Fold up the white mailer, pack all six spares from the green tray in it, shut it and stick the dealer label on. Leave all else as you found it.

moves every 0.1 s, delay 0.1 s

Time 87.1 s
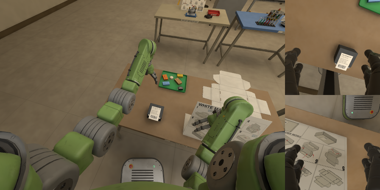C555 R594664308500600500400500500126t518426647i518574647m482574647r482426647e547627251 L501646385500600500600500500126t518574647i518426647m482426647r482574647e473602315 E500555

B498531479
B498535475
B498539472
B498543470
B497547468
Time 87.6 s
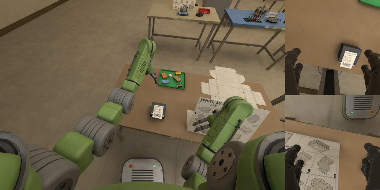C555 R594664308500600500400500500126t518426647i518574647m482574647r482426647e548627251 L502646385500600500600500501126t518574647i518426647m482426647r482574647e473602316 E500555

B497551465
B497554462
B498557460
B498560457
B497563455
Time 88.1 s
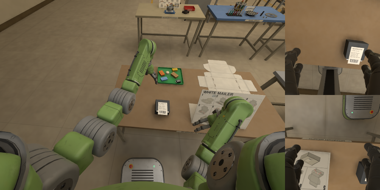C555 R594664308500600500400500500126t518426647i518574647m482574647r482426647e548627252 L502646385500600500600500501126t518574647i518426647m482426647r482574647e473602316 E500555

B497565454
B497567453
B497568452
B497570451
B498571450
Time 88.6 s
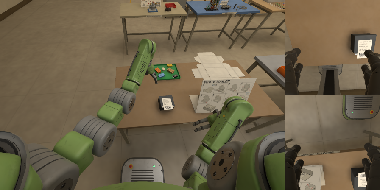C555 R594664308500600500400500500126t518426647i518574647m482574647r482426647e548627252 L502646385500600500600500501126t518574647i518426647m482426647r482574647e474602316 E500555

B498573449
B497573449
B497572449
B497571449
B497571450
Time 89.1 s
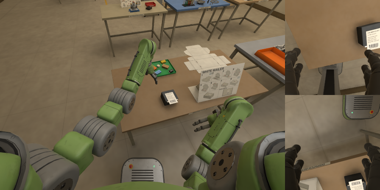C555 R594664308500600500400500500126t518426647i518574647m482574647r482426647e549627252 L502646385500600500600500501126t518574647i518426647m482426647r482574647e474602316 E500555

B497571451
B498570451
B498568452
B497566454
B497563456
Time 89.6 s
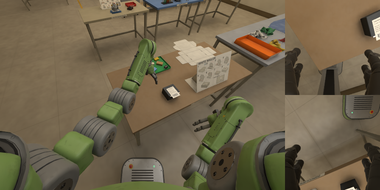C555 R595664308500600500400500500126t518426647i518574647m482574647r482426647e548627252 L502646385500600500600500500126t518574647i518426647m482426647r482574647e474602316 E500555

B497561457
B498558459
B498555461
B497551464
B497548466
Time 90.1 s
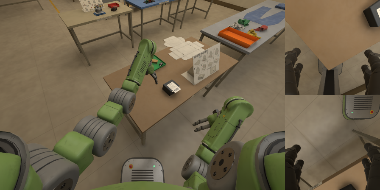C555 R595664308500600500400500500126t518426647i518574647m482574647r482426647e549627252 L502646385500600500600500500126t518574647i518426647m482426647r482574647e474602316 E500555

B498544469
B498540472
B497536475
B498532477
B498527480
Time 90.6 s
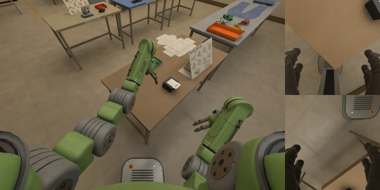C555 R595664308500600500400500500126t518426647i518574647m482574647r482426647e549627252 L502646385500600500600500500126t518574647i518426647m482426647r482574647e475602316 E500555

B498523484
B499518488
B499513491
B499507494
B500503498
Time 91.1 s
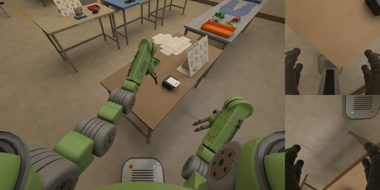C555 R595664308500600500400500500126t518426647i518574647m482574647r482426647e549627252 L502646385500600500600500500126t518574647i518426647m482426647r482574647e475602316 E500555

B501502499
B501505498
B502508495
B503512493
B504515492
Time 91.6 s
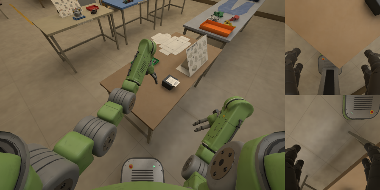C555 R594665308500600500400500500126t518426647i518574647m482574647r482426647e547627252 L502646385499600500600501500126t518574647i518426647m482426647r482574647e473602316 E500555

B504519490
B505522488
B506525486
B507528484
B508531482
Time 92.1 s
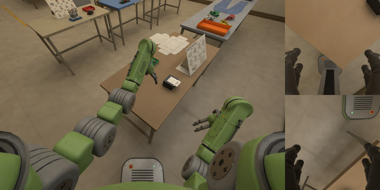C555 R594664308500600500400500500126t518426647i518574647m482574647r482426647e548627252 L502646385500600500600500501126t518574647i518426647m482426647r482574647e474602316 E500555

B508535481
B509538479
B510540477
B511543476
B511546475
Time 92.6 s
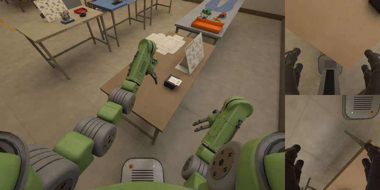C555 R594664308500600500400500500126t518426647i518574647m482574647r482426647e548627252 L502646385500600500600500500126t518574647i518426647m482426647r482574647e474602316 E500555

B512548473
B513551471
B514554470
B514555469
B515557468
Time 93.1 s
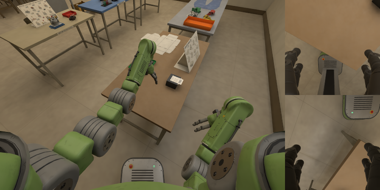C555 R594664308500600500400500500126t518426647i518574647m482574647r482426647e548627252 L502646385500600500600500500126t518574647i518426647m482426647r482574647e473602316 E500555

B515560467
B516562465
B517564464
B517565463
B517566463
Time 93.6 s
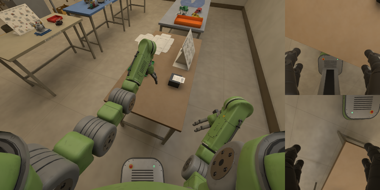C555 R594664308500600500400500500126t518426647i518574647m482574647r482426647e548627252 L502646385500600500600500500126t518574647i518426647m482426647r482574647e474602316 E500555

B518568462
B518569462
B519570461
B519571460
B519571460
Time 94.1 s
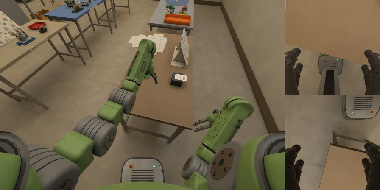C555 R594664308500600500400500500126t518426647i518574647m482574647r482426647e548627252 L502646385500600500600500500126t518574647i518426647m482426647r482574647e474602316 E500555

B519573459
B519573459
B519573459
B519572459
B520573459
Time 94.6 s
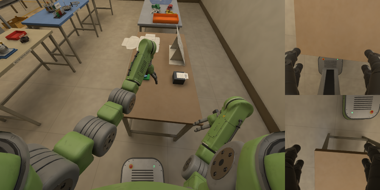C555 R595664308500600500400500500126t518426647i518574647m482574647r482426647e549627252 L502646385500600500600500500126t518574647i518426647m482426647r482574647e474602316 E500555

B520573459
B519572460
B519571460
B519570460
B518571460
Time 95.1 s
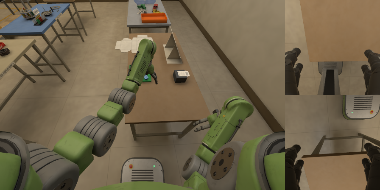C555 R595664308500600500400500500126t518426647i518574647m482574647r482426647e549627252 L502646385500600500600500501126t518574647i518426647m482426647r482574647e475602316 E500555

B518569462
B518567463
B518567462
B517566463
B516563465
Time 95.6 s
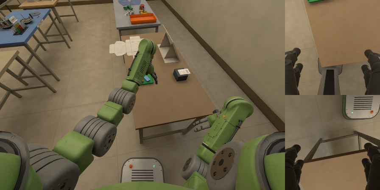C555 R595664308500600500400500500126t518426647i518574647m482574647r482426647e548627252 L502646385500600500600500500126t518574647i518426647m482426647r482574647e474602316 E500555

B516561466
B515559466
B515558468
B514556469
B514553470
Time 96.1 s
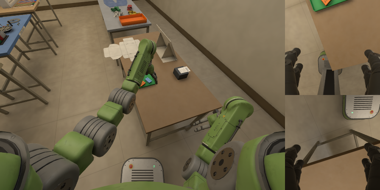C555 R595664308500600500400500500126t518426647i518574647m482574647r482426647e549627252 L502646385500600500600500500126t518574647i518426647m482426647r482574647e474602316 E500555

B513551471
B512549473
B511545475
B511543476
B510540477
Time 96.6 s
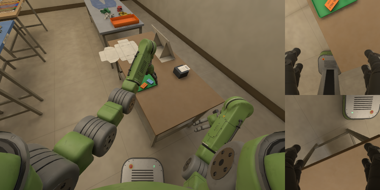C555 R595664308500600500400500500126t518426647i518574647m482574647r482426647e547627251 L502646385500600500600500500126t518574647i518426647m482426647r482574647e473602316 E500555

B509537479
B508534481
B508531483
B507528484
B506525486
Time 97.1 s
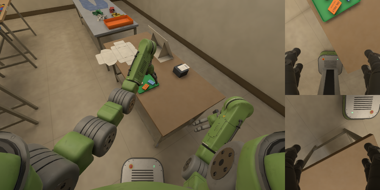C555 R595664308500600500400500500126t518426647i518574647m482574647r482426647e549627251 L502646385500600500600500500126t518574647i518426647m482426647r482574647e475602316 E500555

B505521488
B504518490
B503515492
B503512494
B502508496
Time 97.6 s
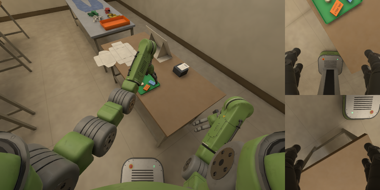C555 R595664308500600500400500500126t518426647i518574647m482574647r482426647e549627251 L502646385500600500600500500126t518574647i518426647m482426647r482574647e474602315 E500555

B501504497
hold
B501502499
B503505498
B504509496
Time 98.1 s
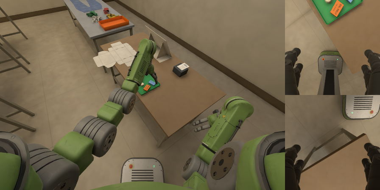C555 R595664308500600500400500500126t518426647i518574647m482574647r482426647e548627251 L502646385500600500600500501126t518574647i518426647m482426647r482574647e474602315 E500555

B505512494
B507515493
B509518491
B510522490
B512525488
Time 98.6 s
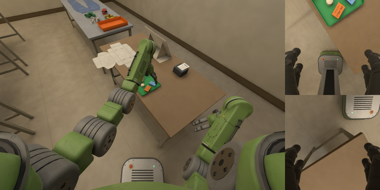C555 R594664308500600500400500500126t518426647i518574647m482574647r482426647e548627252 L502646385500600500600500501126t518574647i518426647m482426647r482574647e474602316 E500555

B513527487
B514529485
B516532484
B517536483
B519539482
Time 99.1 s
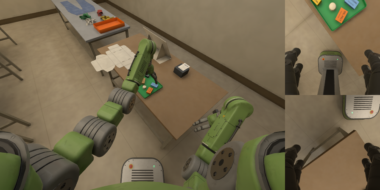C555 R594664308500600500400500500126t518426647i518574647m482574647r482426647e548627252 L502646385500600500600500500126t518574647i518426647m482426647r482574647e474602316 E500555

B520541480
B521543479
B522546478
B523548477
B525550475
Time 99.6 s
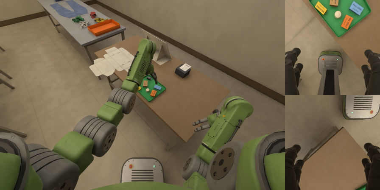C555 R594664308500600500400500500126t518426647i518574647m482574647r482426647e548627252 L502646385500600500600500501126t518574647i518426647m482426647r482574647e474602316 E500555

B526552475
B527554474
B528556473
B529558472
B529559471
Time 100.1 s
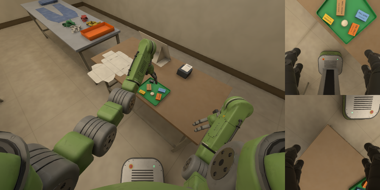C555 R594664308500600500400500500126t518426647i518574647m482574647r482426647e548627252 L502646385500600500600500500126t518574647i518426647m482426647r482574647e474602316 E500555

B530561470
B531563469
B532564469
B533564469
B533566468
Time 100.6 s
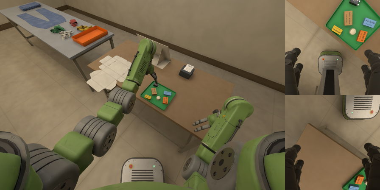C555 R594664308500600500400500500126t518426647i518574647m482574647r482426647e548627252 L502646385500600500600500500126t518574647i518426647m482426647r482574647e474602316 E500555

B533567467
B534567467
B534567467
B534568467
B534568467
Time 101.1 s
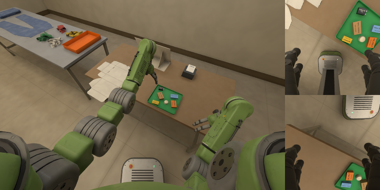C555 R595664308500600500400500500126t518426647i518574647m482574647r482426647e548627252 L502646385500600500600500501126t518574647i518426647m482426647r482574647e474602316 E500555

B535569467
B534568467
B534568466
B534568466
B534568467
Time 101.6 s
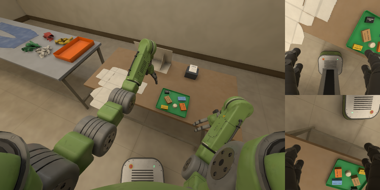C555 R595664308500600500400500500126t518426647i518574647m482574647r482426647e549627252 L502646385500600500600500500126t518574647i518426647m482426647r482574647e474602316 E500555

B534567468
B533566468
B533565468
B532565468
B532563469
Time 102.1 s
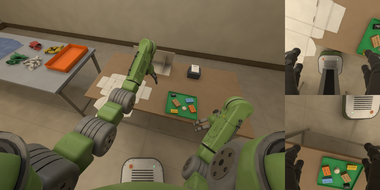C555 R595664308500600500400500500126t518426647i518574647m482574647r482426647e549627252 L502646385500600500600500500126t518574647i518426647m482426647r482574647e474602316 E500555

B531562470
B530560471
B529559471
B529557472
B527555473
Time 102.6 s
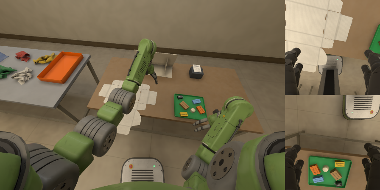C555 R595664308500600500400500500126t518426647i518574647m482574647r482426647e549627252 L502646385500600500600500500126t518574647i518426647m482426647r482574647e474602316 E500555

B526554474
B525551475
B524549476
B523547477
B522545478
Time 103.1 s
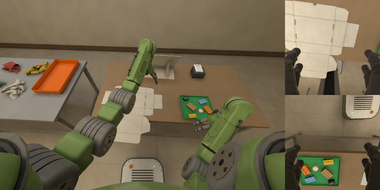C555 R595664308500600500400500500126t518426647i518574647m482574647r482426647e549627251 L502646385500600500600500500126t518574647i518426647m482426647r482574647e475602315 E500555

B521543480
B519540481
B518537482
B517534483
B515531485
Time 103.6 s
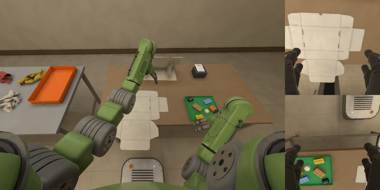C555 R595664308500600500400500500126t518426647i518574647m482574647r482426647e549627251 L502646385500600500600500500126t518574647i518426647m482426647r482574647e475602315 E500555

B514528486
B513526488
B511523489
B509520490
B508517492
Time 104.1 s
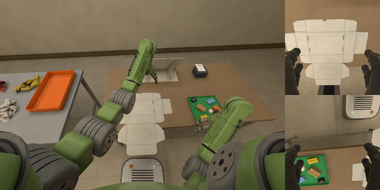C555 R595664308500600500400500500126t518426647i518574647m482574647r482426647e549627251 L502646385500600500600500500126t518574647i518426647m482426647r482574647e474602315 E500555

B506514494
B505510495
B504507496
B502504498
hold
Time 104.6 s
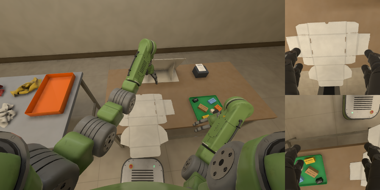C555 R595664308500600500400500500126t518426647i518574647m482574647r482426647e549627251 L502646385500600500600500500126t518574647i518426647m482426647r482574647e475602315 E500555

hold
hold
L498500499
L496502500501501501500
L492504502502501503500
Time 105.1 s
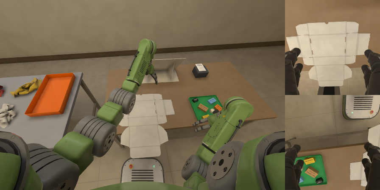C555 R594664308500600500400500500126t518426647i518574647m482574647r482426647e548627252 L502646385500600500600500500126t518574647i518426647m482426647r482574647e474602316 E500555

L489506504503502506500
L486508506504503508500
L484510508506504510500
L481511510507505512500
L478511512508506514500
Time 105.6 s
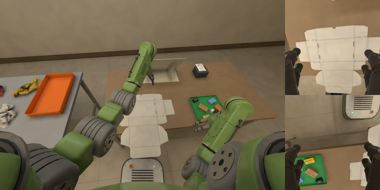C555 R595664308500600500400500500126t518426647i518574647m482574647r482426647e548627251 L496650389488599506599512496126t518574647i518426647m482426647r482574647e474604315 E500555

L475511514509507516500
L474510516510509517500e502508494
L475508518511511519500e502508493
L476506519512513521500e502509491
L479503521512515522500
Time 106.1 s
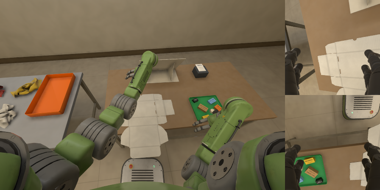C555 R594665308500600500400500500126t518426647i518574647m482574647r482426647e548627251 L484656397465591523591539487126t518574647i518426647m482426647r482574647e475608312 E500555

L484500523512518524500
L490498524512520525500
L497497524512523525500
L507495523512525526500
L518497520511528526500e501513486
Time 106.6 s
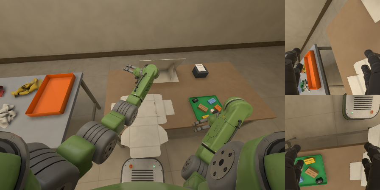C555 R594665308500600500400500500126t518426647i518574647m482574647r482426647e548628251 L475656412443558558555579474126t518574647i518426647m482426647r482574647e476615307 E500555

L528500517509531526500e499514486
L537505514508533524500e498515486
L543510511507533520500e497513489
L543516508504532513500e494508493
L538519507502530504500e491505497
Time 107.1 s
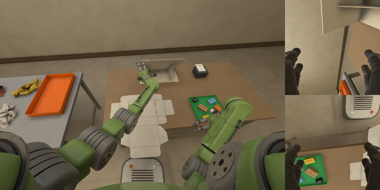C555 R594665308500600500400500500126t518426647i518574647m482574647r482426647e548627252 L492656423467525591498596473126t518574647i518426647m482426647r482574647e476621301 E500555

L531519507500528495500
L526517506498526490500
L523512503497525488500
L521503501497524487500
L517494500498524488500
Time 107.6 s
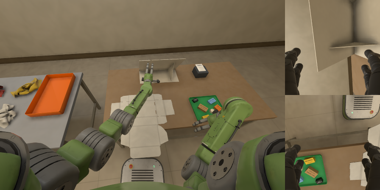C555 R594665308500600500400500500126t518426647i518574647m482574647r482426647e548627251 L511666427515525595492597476126t518574647i518426647m482426647r482574647e471623301 E500555

L512483500500524489500e484493512
L507477498500524490500
L502476494500523492500
L498476489500523493500
L495478485500523495500
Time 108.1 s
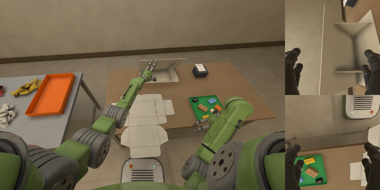C555 R595665308500600500400500500126t518426647i518574647m482574647r482426647e548627251 L519658426557520579500597476126t518574647i518426647m482426647r482574647e463619306 E500555

L491479482500522496500
L488482479499521497500
L485484476499521498500
L482487474499520500500
L478490474499519502500e483495508
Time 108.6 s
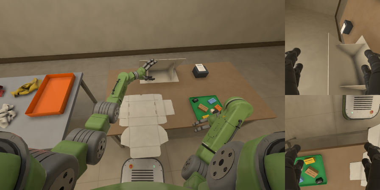C555 R595665308500600500400500500126t518426647i518574647m482574647r482426647e548627251 L517649417582517554497597475126t518574647i518426647m482426647r482574647e454616310 E500555

L474495475499518505500
L468500477501517509500
L461504480503516513500
L453510482504514517500
L445515485504513520500
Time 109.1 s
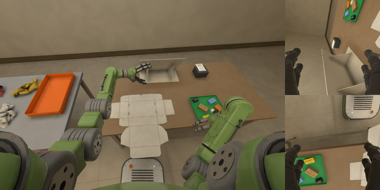C555 R595664308500600500400500500126t518426647i518574647m482574647r482426647e549627252 L501648402593529523476595479126t518574647i518426647m482426647r482574647e445613312 E500555

L439517487504512522500e479488509
L436516488503511523500e480489507
L435515488502509523500e481489506
Re501499501 L438512489501508521500e483489505
L444509489500507519500e485489505
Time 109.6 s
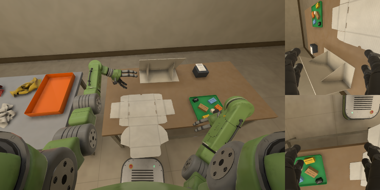C555 R595663308500600500400500500126t518426647i518574647m482574647r482426647e549626251 L469658395578562509439579494126t518574647i518426647m482426647r482574647e434608314 E500555

Re501499501 L452506489499506516500e488492504
L461503490498504513500
L470502492498503510500
L480500495499502507500
L490499497
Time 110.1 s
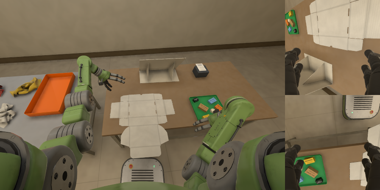C555 R595663308500600500400500500126t518426647i518574647m482574647r482426647e549626251 L445662390560580501420560500126t518574647i518426647m482426647r482574647e428604315 E500555

hold
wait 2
L500499498
hold
hold
R502501498499498499500
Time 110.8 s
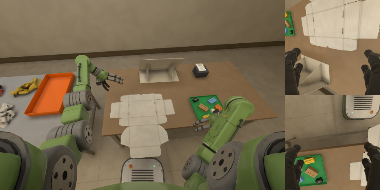C555 R595663308500600500400500500126t518426647i518574647m482574647r482426647e549626251 L442662389557582500418557500126t518574647i518426647m482426647r482574647e427604315 E500555

R505502498498495497500
R508503497496493495500
R511505497495490493500
R514505497494487491500
R516505497492484490500
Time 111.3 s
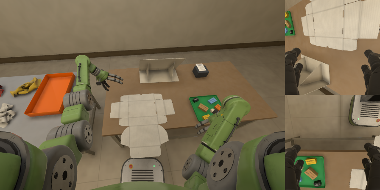C555 R599665307509599494401508486126t518426647i518574647m482574647r482426647e549626252 L442662389557582500418557500126t518574647i518426647m482426647r482574647e427604315 E500555

R519504498490481489500
R522503499488478487500
R524501502487476485500
R526498506485473484500
R527495511482470483500
